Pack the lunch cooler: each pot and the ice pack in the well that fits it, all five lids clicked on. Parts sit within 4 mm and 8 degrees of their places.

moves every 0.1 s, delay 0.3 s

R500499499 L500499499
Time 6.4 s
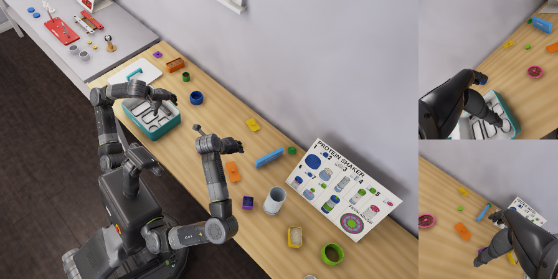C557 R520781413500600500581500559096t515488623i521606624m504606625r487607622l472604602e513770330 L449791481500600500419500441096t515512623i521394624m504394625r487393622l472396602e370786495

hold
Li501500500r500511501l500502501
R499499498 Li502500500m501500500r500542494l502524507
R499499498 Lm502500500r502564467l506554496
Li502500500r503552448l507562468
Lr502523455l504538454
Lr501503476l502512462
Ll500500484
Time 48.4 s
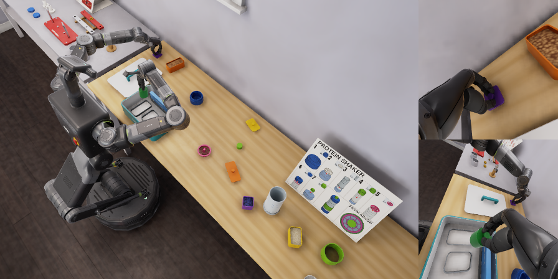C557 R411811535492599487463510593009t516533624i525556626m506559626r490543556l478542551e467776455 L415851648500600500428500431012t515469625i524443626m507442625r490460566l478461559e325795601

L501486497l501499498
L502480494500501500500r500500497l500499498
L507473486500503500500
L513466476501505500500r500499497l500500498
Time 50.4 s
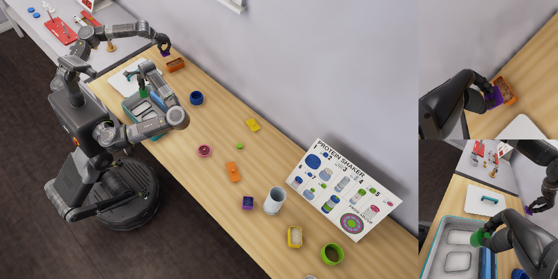C557 R411811535492599487463510593009t516533624i525556626m506559626r490543556l478542551e467776455 L435818614500600502414500449010t515467624i524443626m506442626r490458556l478458551e335778596

hold
hold
hold
B499497502
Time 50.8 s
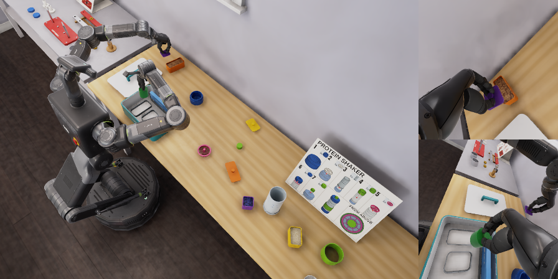C557 R411811535492599487463510593009t515533624i524555625m506558625r490543556l478542551e467776455 L435818614500600502414500449010t515467624i524443626m506442626r490458556l478458551e335778596

B496490508
B493479516
B489467525
B486456533
B483447540
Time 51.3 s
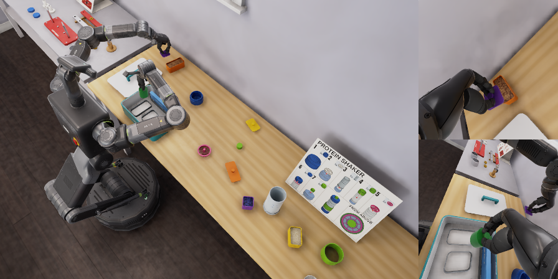C557 R411811535493599486463510592009t515533624i524555625m506558625r490543556l478542551e468776455 L434819614500600501414500448010t515467624i524443626m506442626r490458556l478458551e335778595

Rt502512497i498494498m500495498 B481441544
R500499499 B480438547
B480436549
B480436548
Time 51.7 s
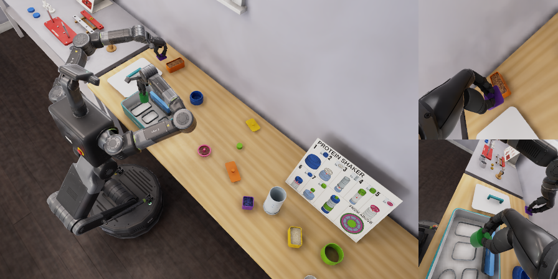C557 R413811524494599486454510588009t515533624i524555625m506558625r490543556l478542551e477776449 L429818605499600501419500441010t515467624i524443626m506442626r490458556l478458551e332778577

B481439545
B482443543
B484451538
B487460531
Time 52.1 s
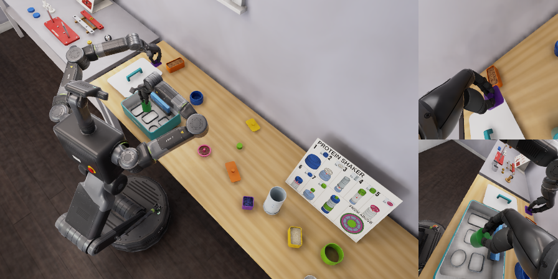C557 R418811508496599485443510581009t515533624i524556625m506558625r490543556l478542551e491776444 L423818591499600501428501430010t515467624i524443626m506442626r490458556l478458551e330778550

B490470523
B494481514
hold
hold
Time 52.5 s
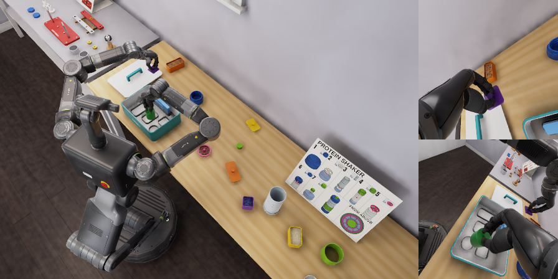C557 R425811496497599485434509574009t515533624i524556625m506558625r490543556l478542551e504776441 L420818579499600502437500423010t515467624i524443626m506442626r490458556l478458551e332778528

hold
hold
hold
hold
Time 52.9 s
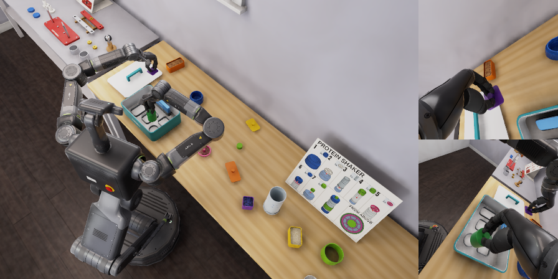C557 R426811494498599485432510573009t515533624i524556625m506558625r490543556l478542551e507776441 L419819577499600501439500421010t515467624i524443626m506442626r490458556l478458551e333778524

hold
hold
R499500499
R498504499
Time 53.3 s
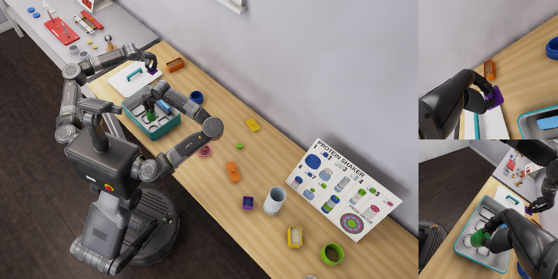C557 R426811494498599485432510573009t515533624i524556625m506558625r490543556l478542551e507776441 L419818577499600501439500421010t515467624i524443626m506442626r490458556l478458551e333778524

R498511499501500499500
R497524498
R497535498501500499500
R498539499
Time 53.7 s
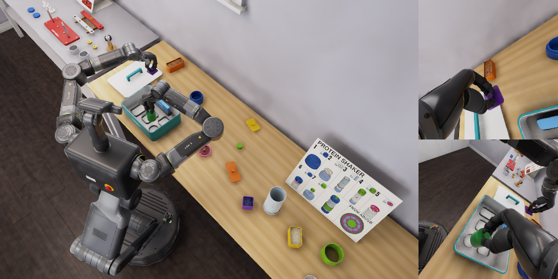C557 R425811494498599485432510573009t515533624i524556625m506558625r490543556l478542551e507776441 L419818577499600501439500421010t515467624i524443626m506442626r490458556l478458551e333778524

R499536499
R500526499e501511501
R500515499
R500507499
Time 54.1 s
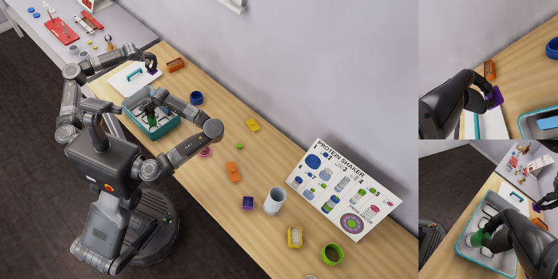C557 R425826494499599486432510573009t515533624i524556625m506558625r490543556l478542551e508784442 L419818577499600501439500421010t515467624i524443626m506442626r490458556l478458551e333778524

hold
hold
hold
hold
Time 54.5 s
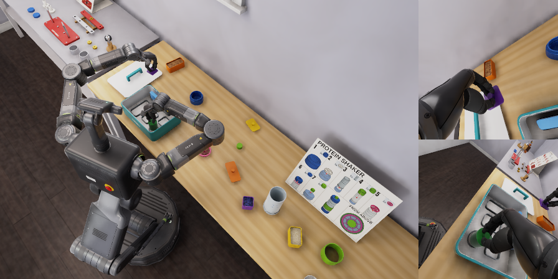C557 R425833494499599486432510573009t515533624i524556625m506558625r490543556l478542551e508786442 L419818577499600501439500421010t515467624i524443626m506442626r490458556l478458551e333778524

R499502499
R498505500499500500500
R498507500
R499506500
R500504502
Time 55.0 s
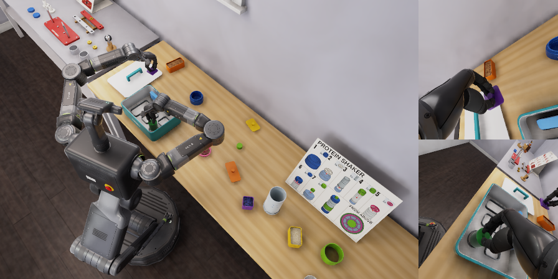C557 R424834494499599486432510573009t515533624i524556625m506558625r490543556l478542551e508786442 L419818577499600501439500421010t515467624i524443626m506442626r490458556l478458551e333778524

R500502503
R500503502502501500500
R500506498504501500500t500512496i499494498
R500507492508500500500
